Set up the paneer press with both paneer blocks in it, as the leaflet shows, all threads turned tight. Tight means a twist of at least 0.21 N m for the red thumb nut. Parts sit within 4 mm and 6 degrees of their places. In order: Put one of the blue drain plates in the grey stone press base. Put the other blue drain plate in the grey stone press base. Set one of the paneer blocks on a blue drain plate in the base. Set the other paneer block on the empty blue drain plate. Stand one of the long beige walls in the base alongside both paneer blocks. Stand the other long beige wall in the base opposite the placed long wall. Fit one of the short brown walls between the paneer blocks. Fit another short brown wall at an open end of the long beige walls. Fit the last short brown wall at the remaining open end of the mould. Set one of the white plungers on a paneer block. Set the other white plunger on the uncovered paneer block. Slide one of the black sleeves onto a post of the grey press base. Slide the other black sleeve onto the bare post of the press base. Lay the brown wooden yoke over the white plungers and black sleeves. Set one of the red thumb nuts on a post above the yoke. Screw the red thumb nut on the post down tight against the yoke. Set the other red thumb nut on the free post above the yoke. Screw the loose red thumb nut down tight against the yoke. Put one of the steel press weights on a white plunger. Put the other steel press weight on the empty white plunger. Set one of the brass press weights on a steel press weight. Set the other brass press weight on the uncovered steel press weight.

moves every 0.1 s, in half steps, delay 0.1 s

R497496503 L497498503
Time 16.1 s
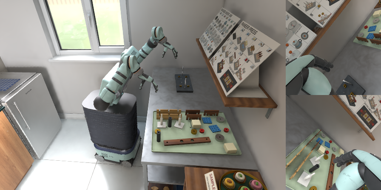C535 R503647478500600500596500473081t513490603i518589604m503590605e434651454 L547633568500600500404500527081t513510603i518411604m503410605e518628638

R497490503 L495492504
R493478505499500498500e501484502 L493478505499500498500e486476504
R492464506e493466503 L491464504e477454508
R490452507499500498500e487450506 L489450505e476444506
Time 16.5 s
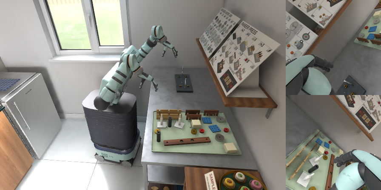C535 R503644478500600500596500473081t513490603i518589604m503590605e434650454 L547630568500600500404500527081t513510603i518411604m503410605e516625638

R491446504e492446506 L492446506499500498500e478444501
R497444503e496444506 L497446503e481448497
R503448501e494446507 L503450501e483452496
R503456501e492450506 L503458503e486456497
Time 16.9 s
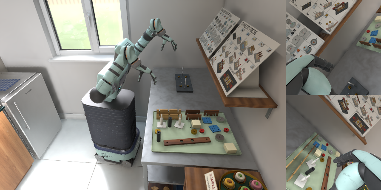C535 R501632479501600500596499473081t513490603i518589604m503590605e431638456 L545618568501600500404501527081t513510603i518411604m503410605e510612639

R501462502e491456504 L502462504e489460500
R498458505e493454505 L499458503e490460498
R498456505e493454505 L497458503e489458496
R499458503e495456504 L499462503e491460495
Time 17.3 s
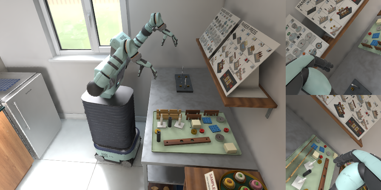C535 R502623479501600500596499473081t513490603i518589604m503590605e429627457 L545609568501600500404501527081t513510603i518411604m503410605e507601639

R501462502e495456504 L501462502e492462497
R501462502e495456504 L501462502e492462497
R501460502e498456505 L503462503e493464494
R501462502e500458504 L503464503501500502500e494466492
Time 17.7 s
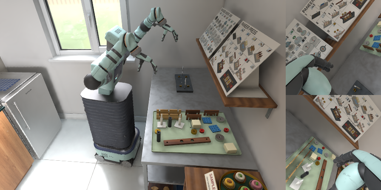C535 R502615478501600500596499473081t513490603i518589604m503590605e427617458 L546601568501600500404501527081t513510603i518411604m503410605e504592639

R503466503500500500500e500460504 L501468502e495466493
R503474503e496462502 L501476502e498470501
R501486502e500478500 L503488503e502484499
R501496502501500502500
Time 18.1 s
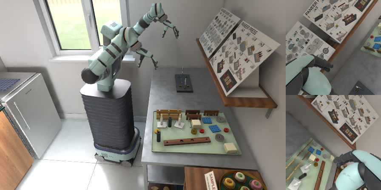C535 R503608478501600500596499473081t513490603i518589604m503590605e426608459 L546595568500600500404500527081t513510603i518411604m503410605e503584638

L501500502
hold
hold
hold
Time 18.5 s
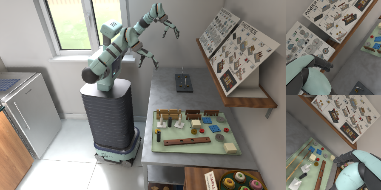C535 R504609478499600501596501473081t513490603i518589604m503590605e426607459 L547596567500600500404500527081t513510603i518411604m503410605e503584638

hold
Li501500500
Lm501500500
Li502500500m502500500
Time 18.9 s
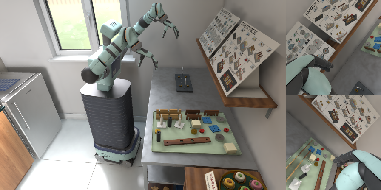C535 R503609478500600501596501473081t513490603i518589604m503590605e426607459 L547595568500600500404500527081t513510603i518411604m503410605e503583638

hold
hold
hold
hold
hold
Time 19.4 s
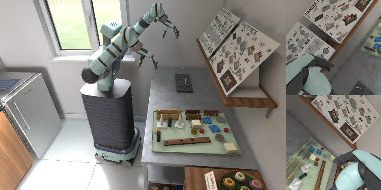C535 R503609478499600501596501473081t513490603i518589604m503590605e426607459 L547595567500600500404500527081t513510603i520411604m505410605e503583638

B501499497
B504495489
B508489478
B511483466
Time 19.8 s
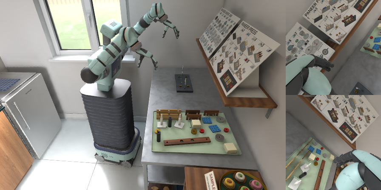C535 R502608477500600500596500471081t513490603i518589604m503590605e425607457 L547595566500600500404500529081t513510603i520411604m505410605e504583636

B515478455
B518473445
L496496495500500500500 B520469438
B522466432
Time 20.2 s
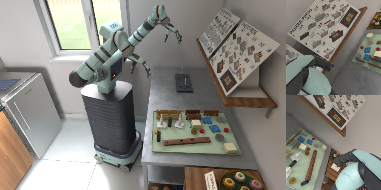C535 R490609455499600500591501459081t513490603i518589604m503590605e410607447 L546595537500600500409500541081t513510603i520411604m505410605e513584612

B523464427
B523462425
B523462425
B523463427
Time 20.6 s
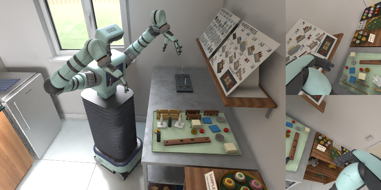C535 R463609423500600501580501440081t513490603i518589604m503590605e383607433 L536595491500600500420500560081t513510603i520411604m505410605e520583573

B522466431
B521468435
R502492510498500501500 B518472442
L501496508 B515476452
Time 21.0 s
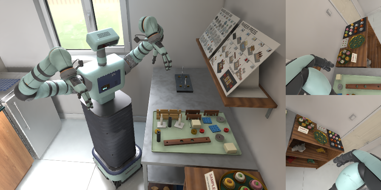C535 R430609399500600501565501424081t513490603i518589604m503590605e355607426 L516595448500600500435500576081t513510603i520411604m505410605e519583533

B513481462
B510487473
B505493485
hold
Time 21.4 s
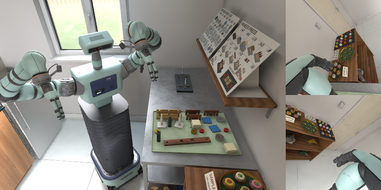C535 R409609388500600501555500416081t513490603i518589604m503590605e339607425 L501595427500600500445500584081t513510603i520411604m505410605e515583510

R504494509
hold
hold
hold
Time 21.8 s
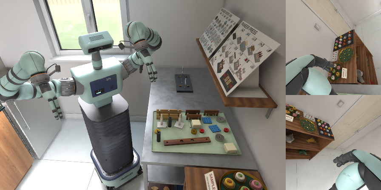C535 R409608389500600500554500416081t513490603i518589604m503590605e338607425 L501595427500600500446500584081t513510603i520411604m505410605e514583509

hold
hold
hold
hold
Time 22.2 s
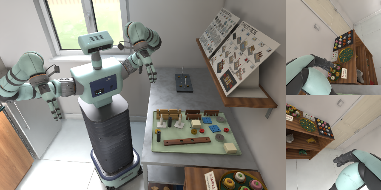C535 R408609388500600501554501416081t513490603i518589604m503590605e338607425 L500595426500600500446500584081t513510603i520411604m505410605e514584509

hold
L521506508500496500500t500496501i500507501m500504500
L543518514500492500500m500505500
L561538519500484500500t500495501i500506501m500505500
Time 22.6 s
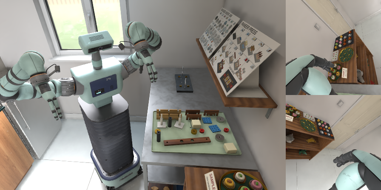C535 R408609388500600500554500416081t513490603i518589604m503590605e338607425 L503597427500600500444500583081t513508604i520415605m505413605e517585510

L571556524500476500500t500495500m500505500
L574566525500474500500t500495501i500502500m500502500
L571568524500476500500t500485502i500507501m500507501
L571568522500476500500t500497500i500499500m500502500
